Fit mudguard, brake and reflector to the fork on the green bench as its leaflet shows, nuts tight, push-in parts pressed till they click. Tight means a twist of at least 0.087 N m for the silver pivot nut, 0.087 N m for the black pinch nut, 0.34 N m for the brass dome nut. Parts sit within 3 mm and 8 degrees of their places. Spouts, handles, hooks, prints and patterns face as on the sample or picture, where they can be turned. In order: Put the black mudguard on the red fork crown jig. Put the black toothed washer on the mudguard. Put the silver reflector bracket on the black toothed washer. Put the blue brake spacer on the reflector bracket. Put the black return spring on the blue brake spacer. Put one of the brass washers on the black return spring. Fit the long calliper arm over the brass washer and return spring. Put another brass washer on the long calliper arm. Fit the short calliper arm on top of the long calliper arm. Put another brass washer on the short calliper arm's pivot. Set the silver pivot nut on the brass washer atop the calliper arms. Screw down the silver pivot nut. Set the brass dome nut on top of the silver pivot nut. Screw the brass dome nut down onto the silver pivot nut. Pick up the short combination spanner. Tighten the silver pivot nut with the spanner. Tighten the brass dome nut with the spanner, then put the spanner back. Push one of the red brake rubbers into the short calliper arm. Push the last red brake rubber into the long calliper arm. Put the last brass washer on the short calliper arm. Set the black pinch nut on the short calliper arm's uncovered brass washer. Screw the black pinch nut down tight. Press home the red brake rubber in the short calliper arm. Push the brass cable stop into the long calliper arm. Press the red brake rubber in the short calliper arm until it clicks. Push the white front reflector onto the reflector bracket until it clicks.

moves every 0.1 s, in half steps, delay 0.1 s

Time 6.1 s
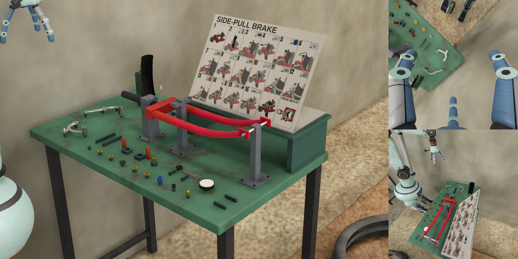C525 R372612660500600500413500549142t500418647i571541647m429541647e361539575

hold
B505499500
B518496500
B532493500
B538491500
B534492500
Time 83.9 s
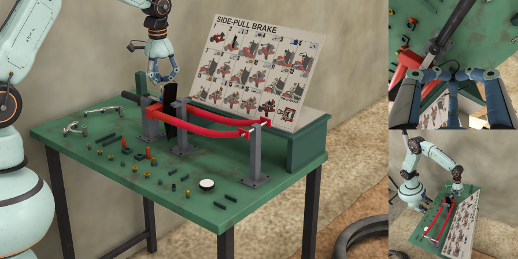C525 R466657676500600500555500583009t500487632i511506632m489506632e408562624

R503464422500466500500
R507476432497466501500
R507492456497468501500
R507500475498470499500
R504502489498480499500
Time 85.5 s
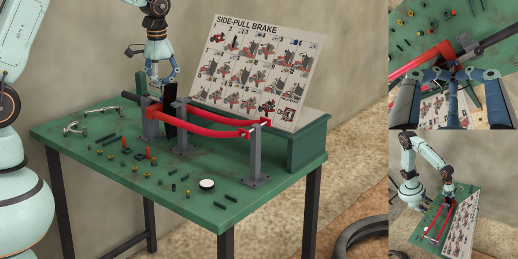C525 R468654657501600500521500598009t500487632i511506632m489506632e403553614

R500510500
R500510500
R500508500
hold
hold
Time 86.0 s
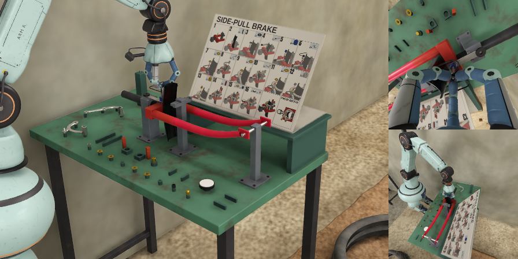C525 R468657657501600500521500598009t500487632i511506632m489506632e403554614

hold
R500518500
R500536500
R500540500
R500532500
R500516500
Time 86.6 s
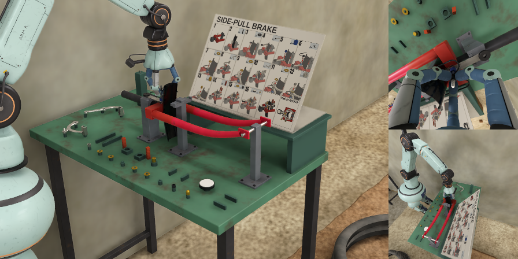C525 R468663657501600500521500598009t500487632i511506632m489506632e405555616

R500506500
hold
hold
R500500500t500504498i495496497m506496496
Rt500501499i498499499m502498499
Rt500499500i501501500m499501500
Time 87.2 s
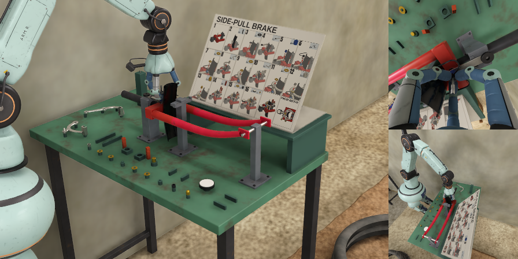C525 R468665657501600500521500598009t500487632i511506632m489506632e406556616

Rt500497500i503502500m497502500
Rt500497500
hold
R499496502m499501500
R496478505500498500500t500499500
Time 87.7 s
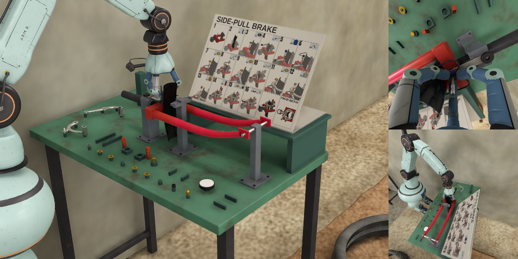C525 R468665657501600500521500598016t500484632i514508632m486508632e406556616

R488460510500496500500
R463460521500490500500m499500500
R439470529500482500500
R417498519499478502500
R406526502499476502500i501501500
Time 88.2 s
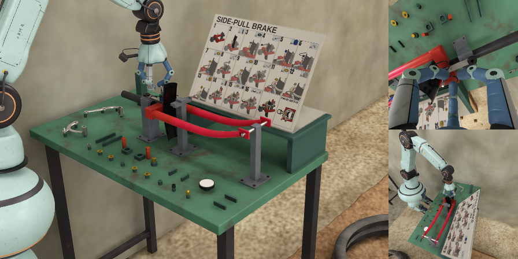C525 R460657661502600500513499599018t500483632i514508632m485509632e400552614

R411548482499478502500
R417558470499480502500
R421566459499482502500
R430570453500484500500
R436574449500484500500
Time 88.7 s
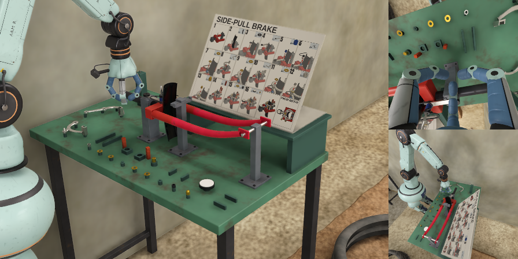C525 R437669656501600500494500600019t500483632i515509632m485509632e391548612

R440574448499484502500
R444576448499484502500
R451572453499482502500
R464562464499482502500
R478546477500486500500
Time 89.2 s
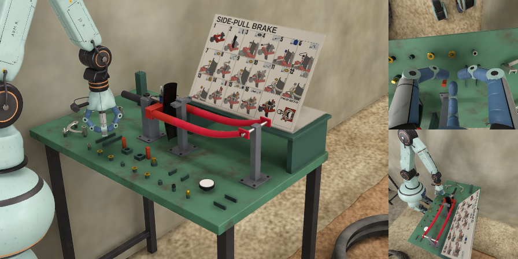C525 R421690643500600500478500598019t500483632i515509632m485509632e393550615

R491524488500492500500
hold
R500500500
hold
hold
hold
